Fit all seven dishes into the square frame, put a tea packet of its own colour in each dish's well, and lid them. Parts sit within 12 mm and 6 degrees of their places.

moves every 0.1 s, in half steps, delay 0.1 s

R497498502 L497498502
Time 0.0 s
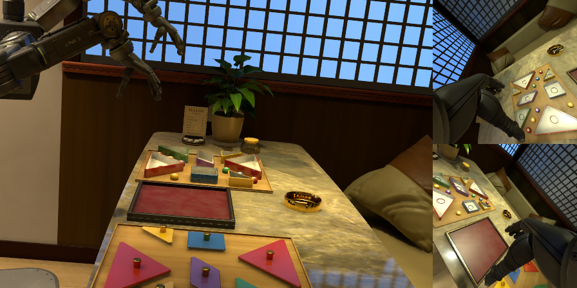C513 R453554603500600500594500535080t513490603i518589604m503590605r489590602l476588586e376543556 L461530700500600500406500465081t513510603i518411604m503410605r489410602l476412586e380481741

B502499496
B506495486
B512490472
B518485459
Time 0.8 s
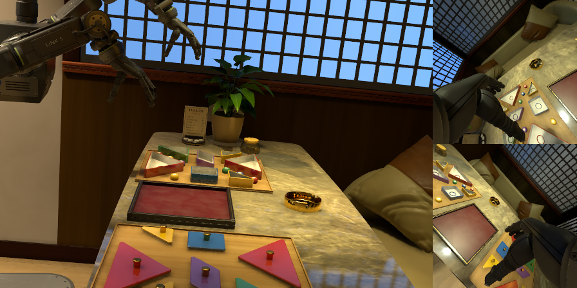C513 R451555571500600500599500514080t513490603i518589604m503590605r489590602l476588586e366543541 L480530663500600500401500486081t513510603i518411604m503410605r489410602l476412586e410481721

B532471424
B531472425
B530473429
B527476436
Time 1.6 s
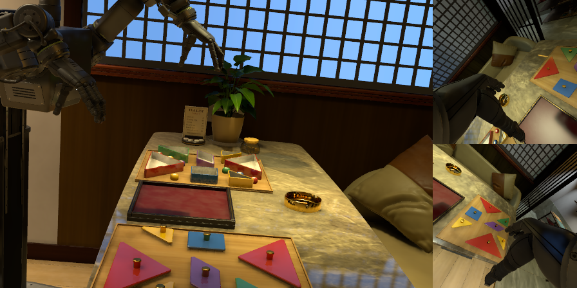C513 R432555520500600501598500478080t513490603i518589604m503590605r489590602l476588586e342543523 L492530597500600501403500522081t513510603i518411604m503410605r489410602l476412586e446481676

hold
hold
hold
hold
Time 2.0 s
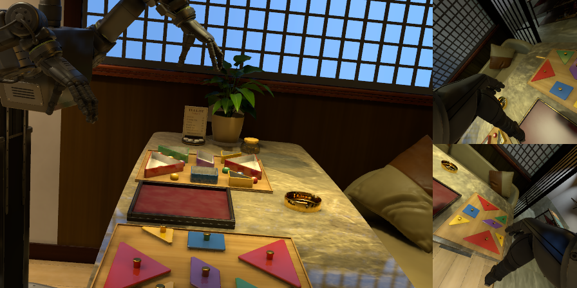C513 R430554520500600500597500477080t513490603i518589604m503590605r489590602l476588586e341543523 L491530596500600500403500523081t513510603i518411604m503410605r489410602l476412586e447481675

hold
hold
hold
hold
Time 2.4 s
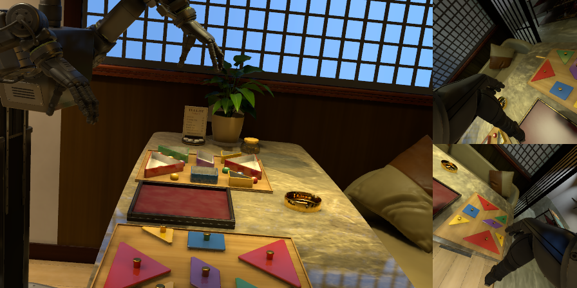C513 R431555519500600500597500477080t513490603i518589604m503590605r489590602l476588586e341543523 L492530595500600500403500523081t513510603i518411604m503410605r489410602l476412586e447481674

hold
hold
hold
R499502503 L499502503
R498514504e500516500 L498514504e501518497
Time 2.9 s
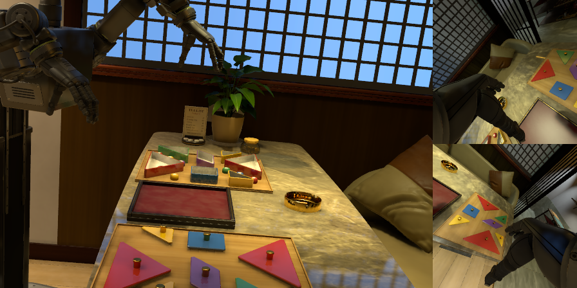C513 R431554519500600500597500477080t513490603i518589604m503590605r489590602l476588586e341543523 L492530595500600500403500523081t513510603i518411604m503410605r489410602l476412586e447481674

R498532504e500534500 L498532504e501536497
R497550502e500550500 L498550504e501552497
R498558501e500556500 L499558503e501558497
R498556501e500556500 L499558503e501558497
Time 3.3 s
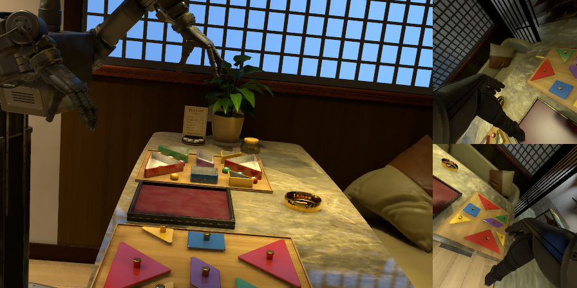C513 R431561519500600500597500477080t513490603i518589604m503590605r489590602l476588586e341550523 L492536595500600500403500523081t513510603i518411604m503410605r489410602l476412586e447488675

R499546503e503552498 L498546504e499554498
R499528503e503536498 L498528504
hold
hold
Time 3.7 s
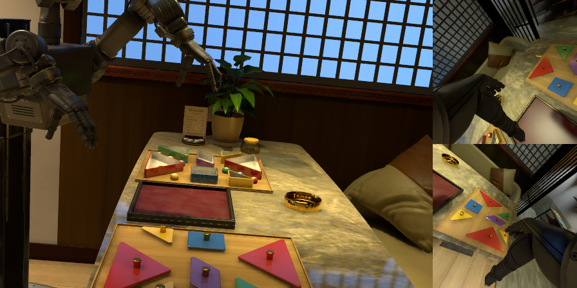C513 R431568519500600500597500477080t513490603i518589604m503590605r489590602l476588586e341557523 L492544595500600500403500523081t513510603i518411604m503410605r489410602l476412586e447495675

R498498504
hold
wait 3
Li501500500r500513501l500504502
Li502500500m501500500r500537494l502524506
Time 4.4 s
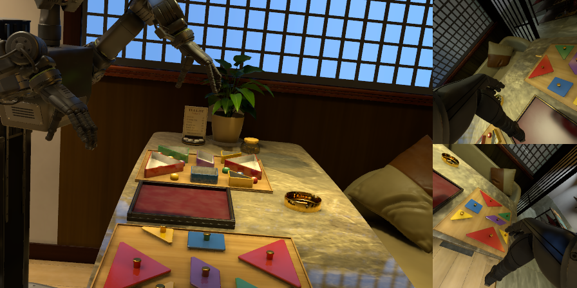C513 R431568519500600500597500477080t513490603i518589604m503590605r489590602l476588586e341557523 L492544595500600500403500523081t513510603i518411604m503410605r490413603l476413586e447495675

Lm502500500r502552471l505549493
Lr502539456l506549469
Ll504526462
Lr501503485l501505473
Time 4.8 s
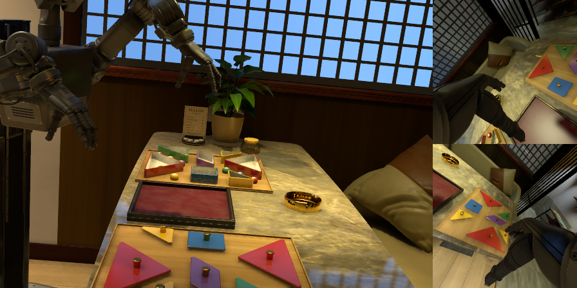C513 R431568519500600500597500477080t513490603i518589604m503590605r489590602l476588586e341557523 L492544595500600500403500523081t513510603i520411604m505410605r491466562l482468562e447495675

hold
Lr500500496l500500496
L496500500498500501500l500500498
L491506496494502506500
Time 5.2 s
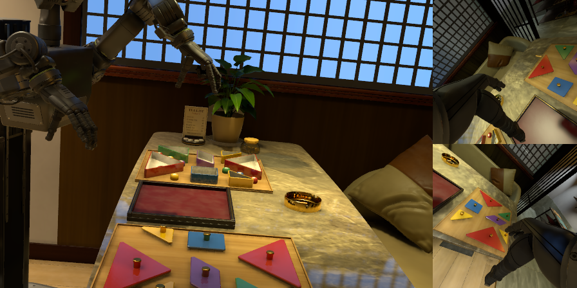C513 R431568519500600500597500477080t513490603i518589604m503590605r489590602l476588586e341557523 L492544595500600500403500523081t513511603i520411604m505410605r492467557l482467550e447495675

L481516488488506514500e509506504
L470526478478508525500e512508509
L459532467467510534500e518512515
L445532456455510546500e524516520
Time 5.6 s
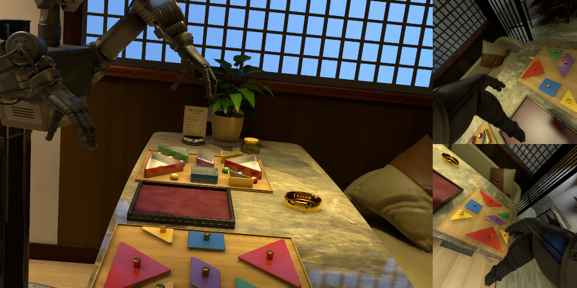C513 R431568519500600500597500477080t513490603i518589604m503590605r489590602l476588586e341557523 L487548591488599490404491528081t513511603i520411604m505410605r492467556l482467550e449496676

L433526447444508555500e530522526
L426512444433504564500e533526531
L425494442424496572500e537532538
L436472445415486580500e540536543
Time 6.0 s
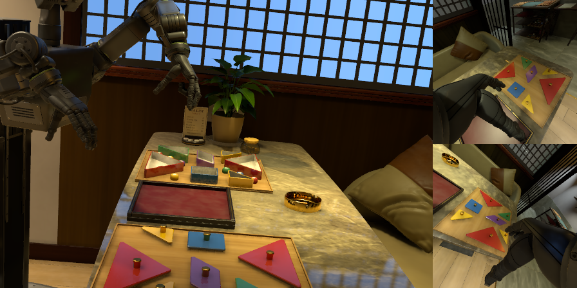C513 R431568519500600500597500477080t513490603i518589604m503590605r489590602l476588586e341557523 L474551580456579458412471537081t513511603i520411604m505410605r492467556l482467550e454500681

L459452452409472588500e544542548
L495438468406456595500e546548552
L536432490408438598500e544554557
L582444520413418600500e542560561
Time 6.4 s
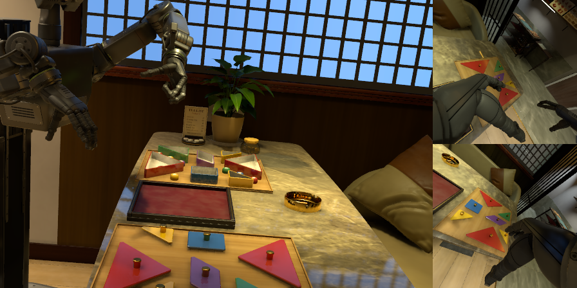C513 R431568519500600500597500477080t513490603i518589604m503590605r489590602l476588586e341557523 L471540572443518420425449542081t513511603i520411604m505410605r492467556l482467550e460507689

L625474555422400603500e538564563
L656524595439384603500e535568565
L666582638457370606500e532570567
L654642687476360611500e525570572
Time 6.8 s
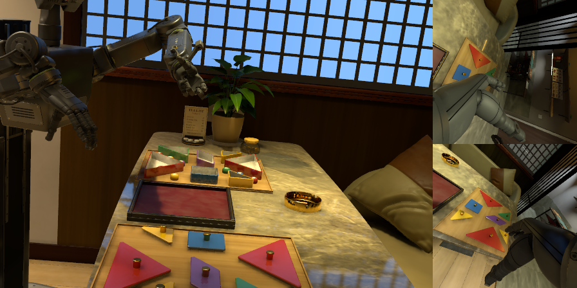C513 R431568519500600500597500477080t513490603i518589604m503590605r489590602l476588586e341557523 L496538584508465407443422525081t513511603i520411604m505410605r492467556l482467550e466517701

L623686748485348629500e513566590
L576684786468344644500e495556615
L530644784439348642500e476540627
L492598748416356624500e461530629
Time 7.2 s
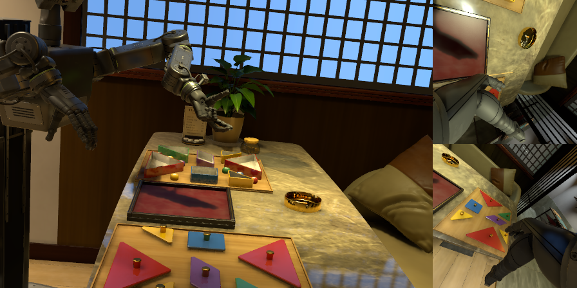C513 R431568519500600500597500477080t513490603i518589604m503590605r489590602l476588586e341557523 L515567628591494458501401516081t513511603i520411604m505410605r492467556l482467550e466527719

L468568709406360604500e452524618
L448554677406364592500e444520609
L433546651410366583500e439520603
L421540628417370576500e436524595
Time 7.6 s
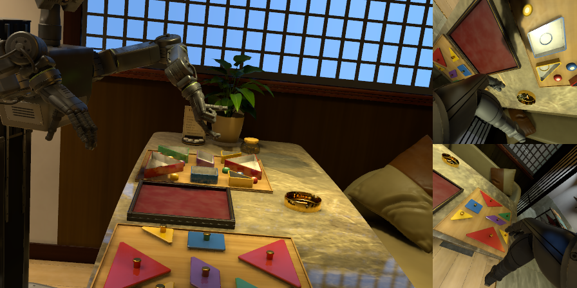C513 R431568519500600500597500477080t513490603i518589604m503590605r489590602l476588586e341557523 L508580662587544523515434574081t513511603i520411604m505410605r492467556l482467550e457531739

L415534606426376571500e438528582
L414526585433382567500e438532575
L415520568440392560500e437526566
L420514553449402554500
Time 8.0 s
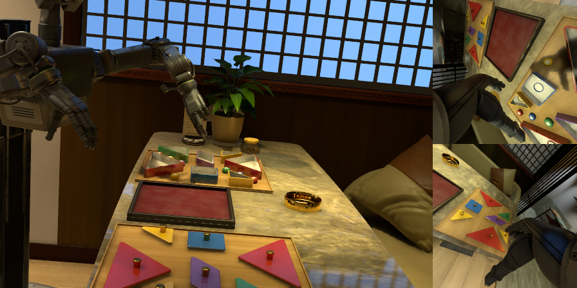C513 R431568519500600500597500477080t513490603i518589604m503590605r489590602l476588586e341557523 L492586679537584540474468591081t513511603i520411604m505410605r492467556l482467550e447536752

L426510540456412548500
L436506530463424543500
L446502523471436537500
L457500517477450531500
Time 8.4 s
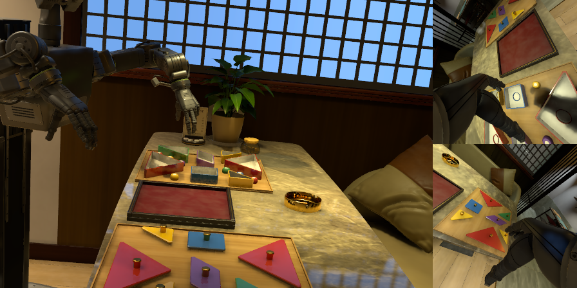C513 R431568520500600500597500477080t513490603i518589604m503590605r489590602l476588586e341557523 L480588684497596527441477578081t513511603i520411604m505410605r492467556l482467550e438540759

L468500513483462522500
L478500506489476513500
L488498503495486508500
hold
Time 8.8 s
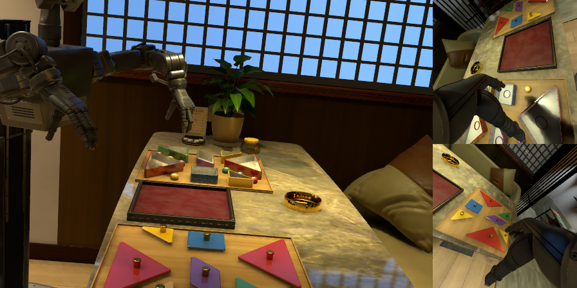C513 R431568520500600500597500477080t513490603i518589604m503590605r489590602l476588586e341557523 L475588685483597517431476568081t513511603i520411604m505410605r492467556l482467550e435542762

hold
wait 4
L498500504
hold
hold
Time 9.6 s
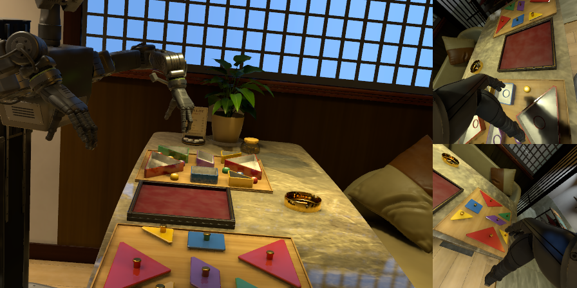C513 R431568519500600500597500477080t513490603i518589604m503590605r489590602l476588586e341557523 L475588685483597517430476567081t513511603i520411604m505410605r492467556l482467550e434542762

hold
hold
L497508499t500496501i500507501m500504500
L497518499t500490501i500513501m500510500
L497536499t500489501i500514501m500512500
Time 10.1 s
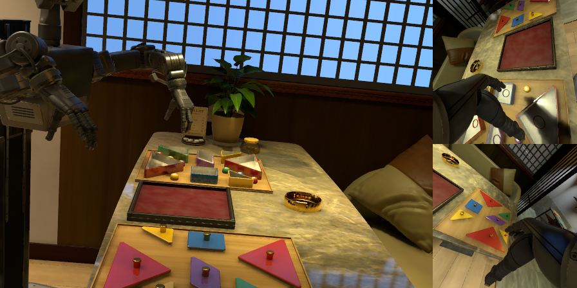C513 R431568519500600500597500477080t513490603i518589604m503590605r489590602l476588586e341557523 L475589685483597517430475567076t513506604i520419605m505415605r492467556l482467550e434542762

L498554501t500487500i500511500m500512500
L498576501498502501500t500488500i500511500m500512500
L498590501t500488500i500511500m500512500
L498594501t500488500i500511500m500512500
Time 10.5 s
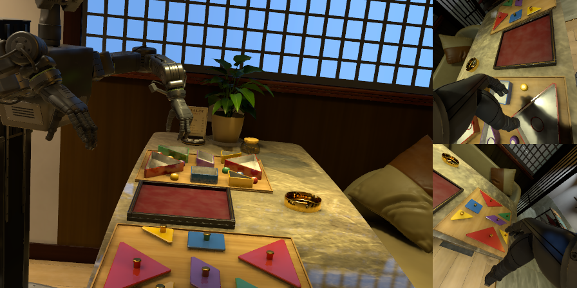C513 R431568519500600500597500477080t513490603i518589604m503590605r489590602l476588586e341557523 L475601685482597517431475568045t513490605i520434606m505431605r492467556l482467550e435545762

L497590502t500489500i500505500m500511500e510514494
L497576502t500495500i500505500m500505500
L498560501t500497500m500504500
L497542499t500498499i500503499m500502499
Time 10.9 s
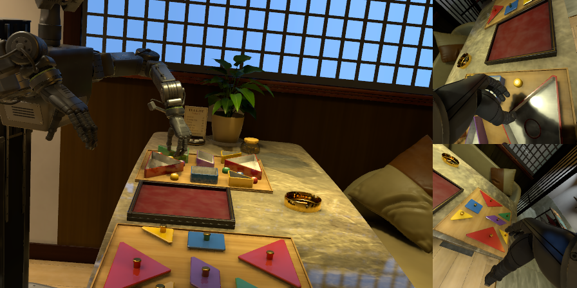C513 R431568520500600500597500477080t513490603i518589604m503590605r489590602l476588586e341557523 L475614685482597517431475568028t513481605i520441606m505441605r492467556l482467550e437548761

L498528501t501487497i500507498m500507498r500499498l500500499
Lt500498500i500501500m500501500r500499500l501500500
Lt500492498i500504499m500504499r500500499l500500499
L498500501t499505501i500497501m500497501r500500501l500500501
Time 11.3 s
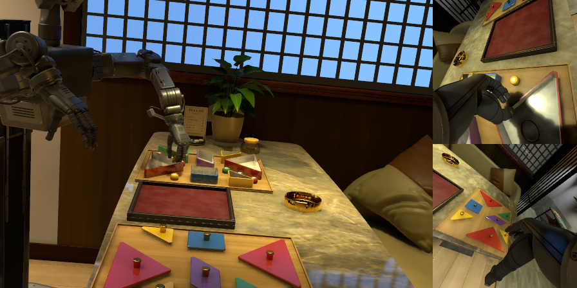C513 R431568520500600500597500477080t513490603i518589604m503590605r489590602l476588586e341557523 L475618685482597517431476568017t513475603i520445605m505445604r492466555l482467550e438548760

hold
Lm500497501
hold
hold
L498508501499498498500t500495500i500505500m500505500
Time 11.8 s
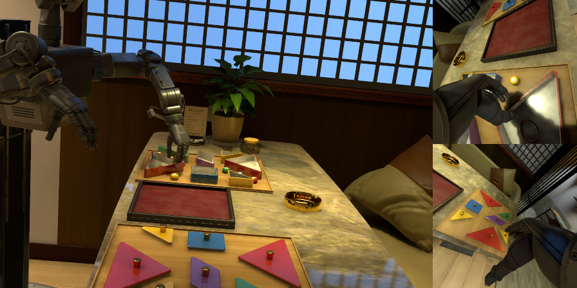C513 R431568519500600500597500477080t513490603i518589604m503590605r489590602l476588586e341557523 L474618685482597517431476568024t512479604i520443605m505442605r492466556l482467550e438549760

L499518503501494497500
L499530503i500506500m500505500
L499534503t500497500i500506500m500505500
L500532500t500497500i500506500m500505500
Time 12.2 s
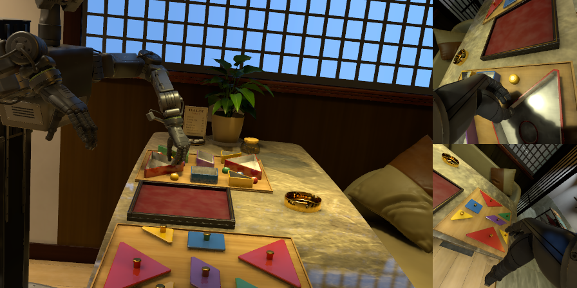C513 R431568519500600500597500477080t513490603i518589604m503590605r489590602l476588586e341557523 L475622685483597517429476566012t512474604i520450606m505449605r492466556l482467550e439550760

L498524501t500497500i500506500m500505500
L498514501t500496500i500506500m500505500
Lt500496500i500505499m500505500
L498502501t500496500i500502499m500505500
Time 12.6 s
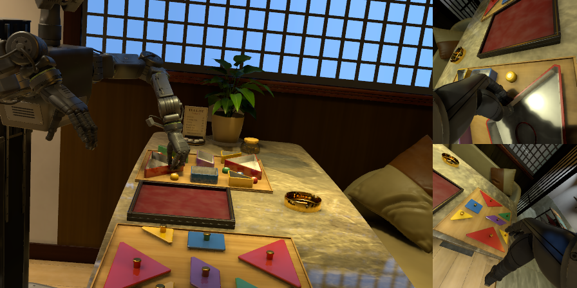C513 R431568519500600500597500477080t513490603i518589604m503590605r489590602l476588586e341557523 L475625685483597517429476566002t513470604i520456606m505455606r492466556l482467550e440550759

Lt500499500i500502499m500501499
Lt502484494i497510497m499507496r500500499l500500499
Lt504470484i495518492m498514491r500500497l501500498
L498494501t507461473i493523487m498519487
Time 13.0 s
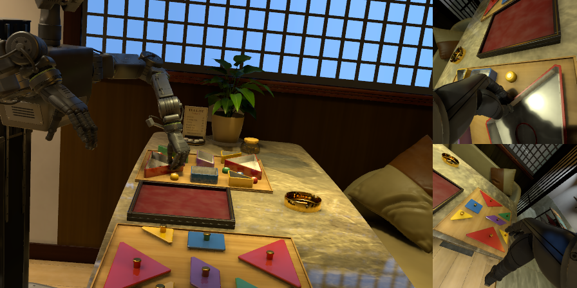C513 R431568519500600500597500477080t513490603i518589604m503590605r489590602l476588586e341557523 L475626685483597517429476566000t513468604i520457606m505457605r492466555l482467549e440551759

L498484501l501500498
L498468501t507461473i493522487m497519487r500500498l500500498
L498452501500502500500r500500498l500500498
L499440494501510502500i493521488r500500498l500500498
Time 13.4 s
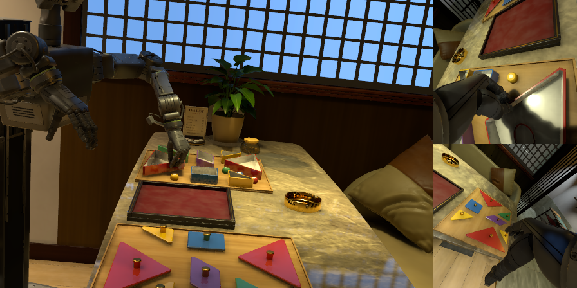C513 R431568520500600500597500477080t513490603i518589604m503590605r489590602l476588586e341557523 L475622685483597516429477566000t512468604i520459605m506457605r492466552l482467547e438550760

L500434481501520502500
L501444452501536502500r500500498l500499498e537472473
L502458426500550500500e563468450
L502476407500558500500e581468432
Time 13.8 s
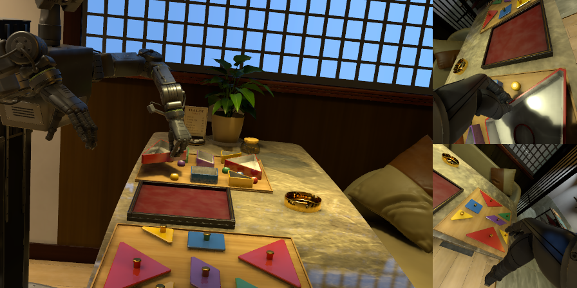C513 R431568520500600500597500477080t513490603i518589604m503590605r489590602l476588586e341557523 L475612679486597519442476578000t512468604i520459605m506457605r492466550l482466545e442546757

L503486400500562500500r500499498l500499498e583472424
L500494404500564500500e578480417
L500496408500564500500e572486414
L501498413500564500500e564490417
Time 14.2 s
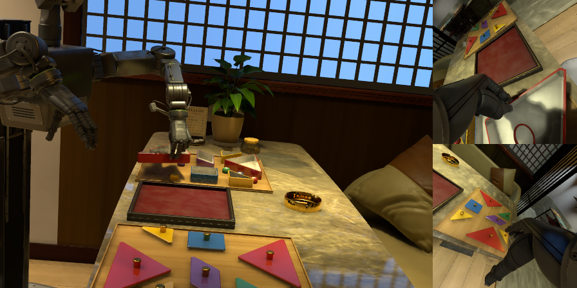C513 R431568519500600500597500477080t513490603i518589604m503590605r489590602l476588586e341557523 L476611663494597523474476593000t512468604i520459605m506457605r492465548l482465543e456542744

L502498415500564500500r499499499
L500498416500564500500
L500498416500564500500
L500498416500564500500
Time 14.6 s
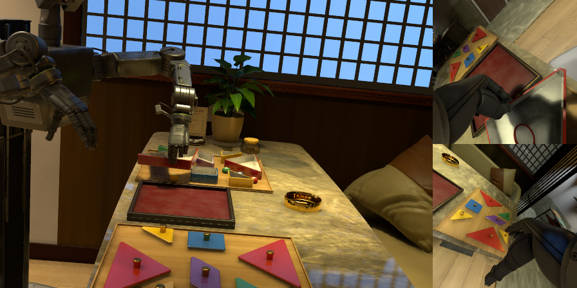C513 R431568519500600500597500477080t513490603i518589604m503590605r489590602l476588586e341557523 L477611648503597524510476596000t512468604i520459605m506457605r491465547l482465543e465542729

L500498416500564500500
L500500408500564500500
L502504403499562498500e531520385
L502510410499556498500e523520395
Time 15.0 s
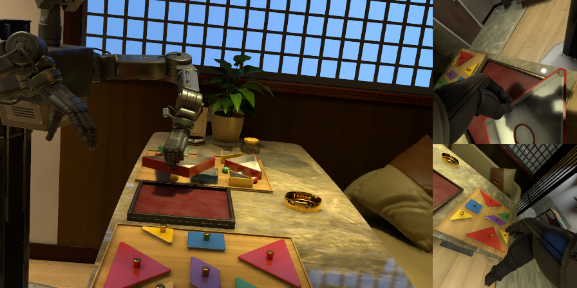C513 R431568519500600500597500477080t513490603i518589604m503590605r489590602l476588586e341557523 L478611633511597522545476586000t512468604i520459605m506457605r491465547l482465543e472545712

L499516426499550498500e515520405
L499522452499538498500
L499526472499528498500
L500524488
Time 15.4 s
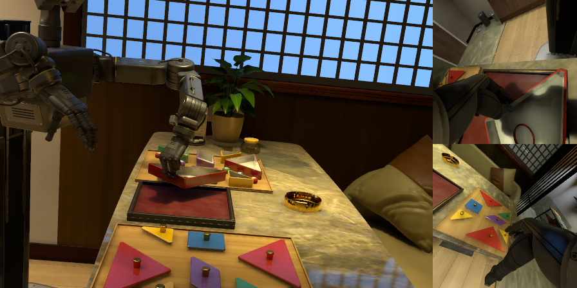C513 R431568519500600500597500477080t513490603i518589604m503590605r489590602l476588586e341558523 L478615622516597518565476572000t512468604i520459605m506457605r491465547l482465543e474549700

L499520498
L498512501
hold
L498498501502500499500
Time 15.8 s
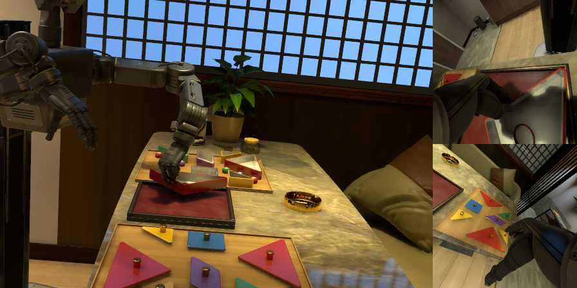C513 R431568519500600500597500477080t513490603i518589604m503590605r489590602l476588586e341558523 L478618621516597517567476571000t512468604i520459605m506457605r491465547l482465543e474551698

hold
hold
L499498503
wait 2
L499498503
Lt508461472i493520489m498519488r500499500
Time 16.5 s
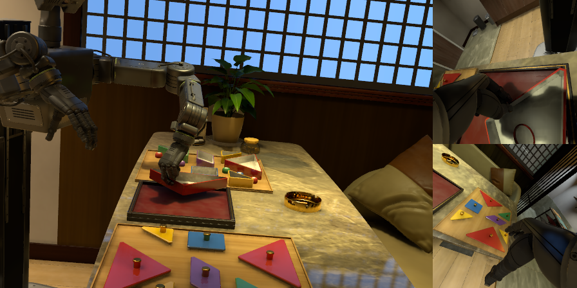C513 R431568519500600500597500477080t513490603i518589604m503590605r489590602l476588586e341558523 L478618621516597517567476570000t512468604i520459605m506457605r491465547l482465543e474551698

hold
hold
L499500503502490499500
L498504504502482499500
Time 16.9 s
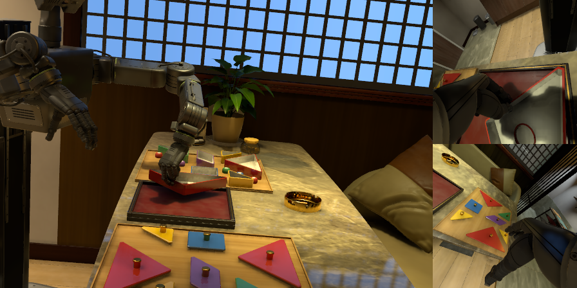C513 R431568519500600500597500477080t513490603i518589604m503590605r489590602l476588586e341558523 L478618621516597518566476571000t512467604i520458605m505457605r491464547l482465543e474551698

L498510504502484499500
L498514504
L498518501
L499518503
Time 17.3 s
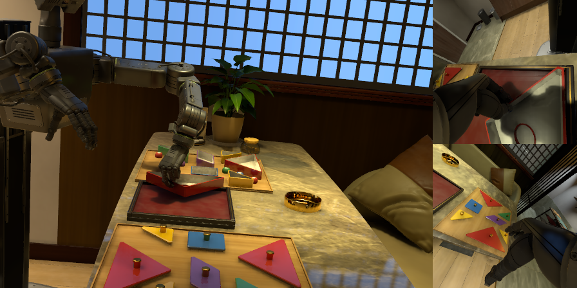C513 R431568519500600500597500477080t513490603i518589604m503590605r489590602l476588586e341558523 L478621622515597519561476575000t512467604i520458605m505457605r491464547l482465543e474552699

L499516505
L498512508
L498506508
L498504508
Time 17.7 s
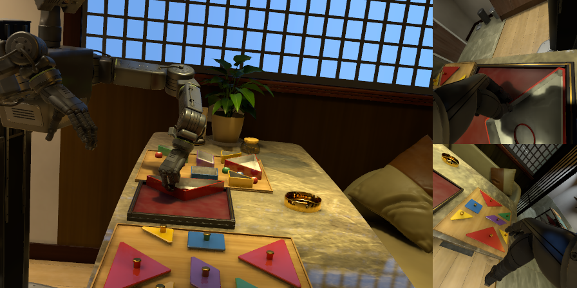C513 R431568519500600500597500477080t513490603i518589604m503590605r489590602l476588586e341558523 L478624622515597519561475575000t512467604i520458605m505457605r491464547l482465543e474554699

hold
hold
L498498504
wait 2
L498498504500498500500t504477489i496511495m499510494
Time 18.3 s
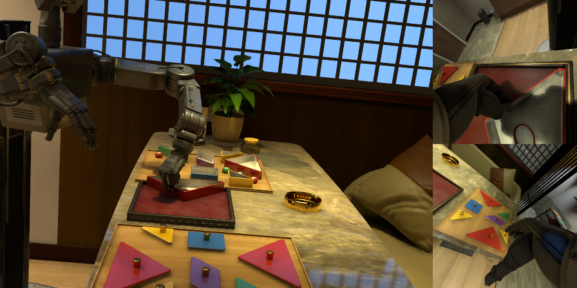C513 R431568519500600500597500477080t513490603i518589604m503590605r489590602l476588586e341558523 L478624623515597519561476575000t512467604i520458605m505457605r491464547l482465543e474554699

Lt500501500i500501500m500501500
Li501499500m500499500
L499498503500500500500t501501500i501499500m501499500
L499498503t501501500i500498500m501498500
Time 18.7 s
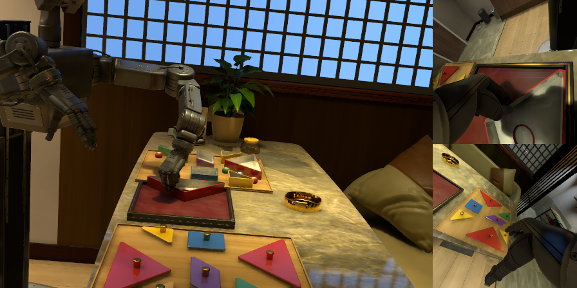C513 R431568519500600500597500477080t513490603i518589604m503590605r489590602l476588586e341558523 L478624623515597519561476576002t512470604i520456606m505455605r491464547l482465543e474554700

Lt501502500i500498500m500497500
Lt501508500i500489500m500491500r500502502l500500502
Lt500510500i500487500m500488500r500502503l500501503
Lt500506500r500501506l500502505
Lm500496500r500501504
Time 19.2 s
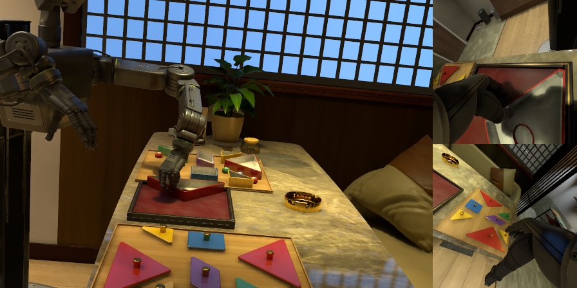C513 R431568519500600500597500477080t513490603i518589604m503590605r489590602l476588586e341558523 L478624623515597519561476576021t512478604i520445606m505445605r491466550l481466545e474554700

Lr500500504l500500502
Lr500500502l501500501
L498498501r500500502l501500501
Ll501500501
L498496501l500500501
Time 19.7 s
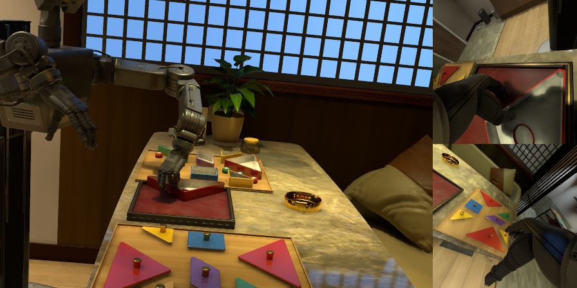C513 R431568519500600500597500477080t513490603i518589604m503590605r489590602l476588586e341558523 L478624623515597519561476576024t512479604i520442606m505442605r491466555l482467549e474554700

L499492503l500500501
L499486503
L499478503
L500466504500496500500
